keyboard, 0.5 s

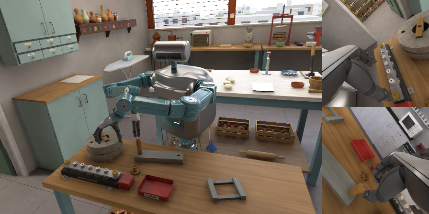R -166 577 1008, 0 100 0, 6 0 -100, 48, tips 15 16 124, 21 78 125, 4 78 125. L -278 530 861, 0 100 0, 99 0 -11, 83, tips 15 2 125, 21 -96 125, 4 -96 125. Base. Camera 756, -3 40 92, 100 7 0

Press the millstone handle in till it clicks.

R> f10 q1
